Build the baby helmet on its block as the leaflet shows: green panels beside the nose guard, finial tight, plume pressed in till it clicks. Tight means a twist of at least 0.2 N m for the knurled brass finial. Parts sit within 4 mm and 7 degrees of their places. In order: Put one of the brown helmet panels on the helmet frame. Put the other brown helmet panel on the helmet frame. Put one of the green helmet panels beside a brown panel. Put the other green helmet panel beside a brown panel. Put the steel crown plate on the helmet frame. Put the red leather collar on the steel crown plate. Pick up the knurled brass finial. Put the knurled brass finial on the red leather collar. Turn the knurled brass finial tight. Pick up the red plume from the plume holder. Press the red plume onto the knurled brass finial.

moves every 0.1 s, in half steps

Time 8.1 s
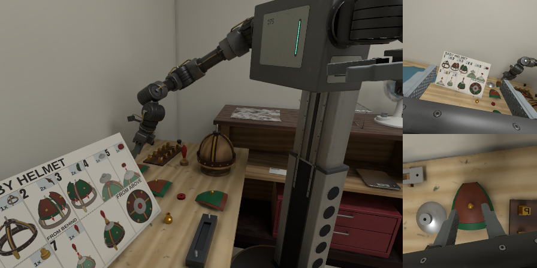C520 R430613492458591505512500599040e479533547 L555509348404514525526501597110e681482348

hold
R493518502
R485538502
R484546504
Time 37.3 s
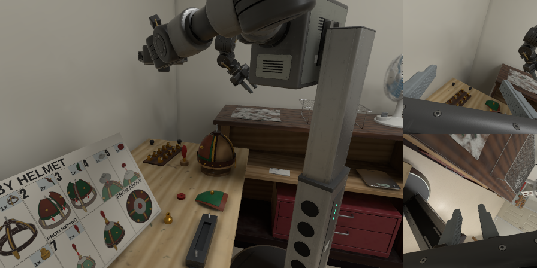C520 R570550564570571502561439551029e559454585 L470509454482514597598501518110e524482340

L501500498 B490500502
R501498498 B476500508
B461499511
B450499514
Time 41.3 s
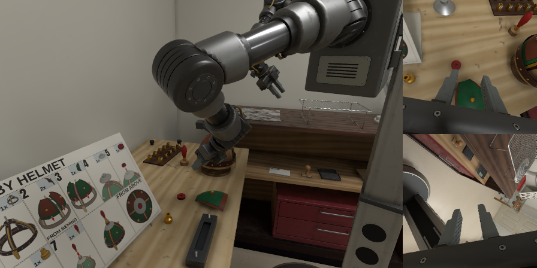C520 R596550531569572508556439556029e583454551 L501599438456578544568497573040e495513357

L552566499488490492500
L547554496490492493500
L544546494491494495500
L537536495e525552508
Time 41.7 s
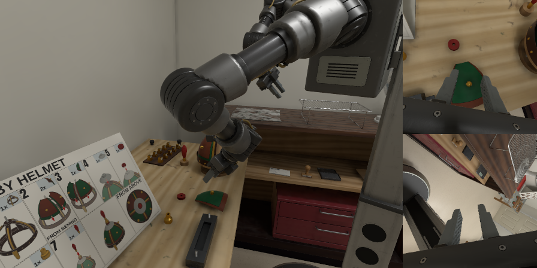C520 R596550531569571508556439556029e583454551 L511610438457583536564500576040e497525365

L530526497e527548500
L518514497e518528497
hold
hold
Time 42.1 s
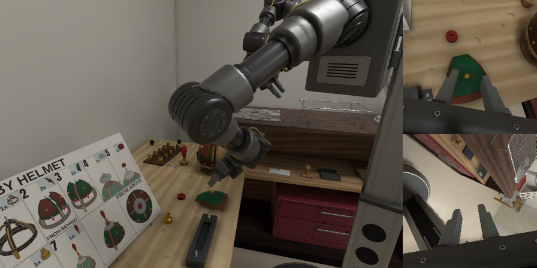C520 R596550531569572508556439556029e583454551 L514613437457583536564500576040e501531365

L499500502
hold
hold
L495520503
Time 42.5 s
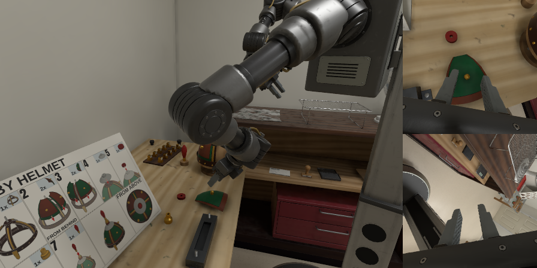C520 R596550531569571508556439556029e583454551 L514613437457583536564500576040e501531365

L492538506
L489544507500498500500
L489538507
L490528505
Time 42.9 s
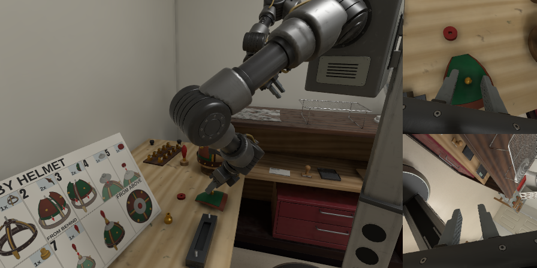C520 R596550531569571508556439556029e583454551 L511622439457583536564500577040e501533368

L494520505
hold
L500504500
hold
L500500500500500500460
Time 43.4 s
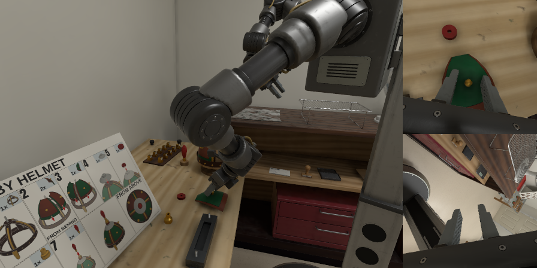C520 R596550531569571508556439556029e583454551 L511624439457583536564500577040e501534369

L500498500
hold
hold
L500500500
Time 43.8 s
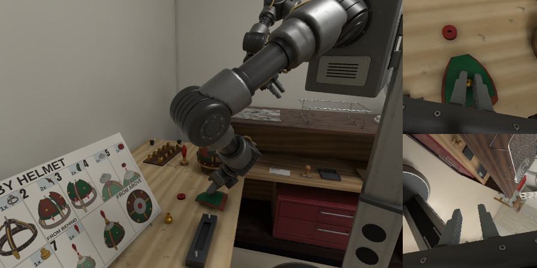C520 R596550531569571508556439556029e583454551 L511623439457583536564500577012e501534369

hold
L500494500
L500486500
L500472500
L500460500
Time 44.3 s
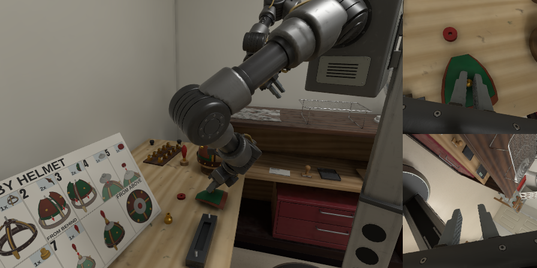C520 R596550531569571508556439556029e583454551 L511621439457583536564500577012e500533368

L502452501
L500452500
L499462502
hold
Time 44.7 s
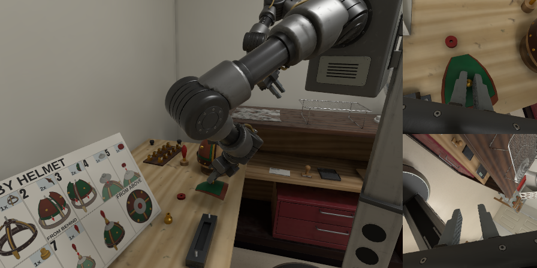C520 R596550531569571508556439556029e583454551 L511611439457583536564500577012e499528365

hold
hold
hold
L495482509502504501500
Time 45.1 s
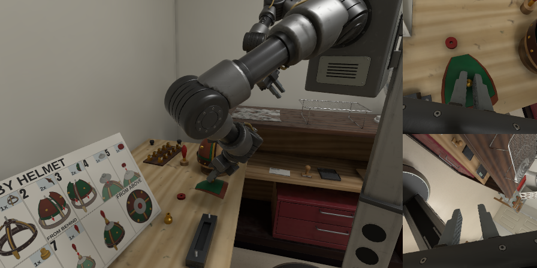C520 R596550531569571508556439556029e583454551 L511611439457583536564500577012e499528365

L489462522506508502500e483470501
L483444535511512503500e482464497
L481434542515518507500
L484428547519524508500
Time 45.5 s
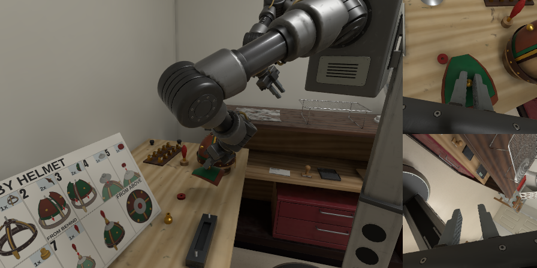C520 R596550531569571508556439556029e583454551 L508601445458579545570497571012e496522364

L487426550524526509500
L492430548526526512500
L497436545527524514500
L501442544527524514500
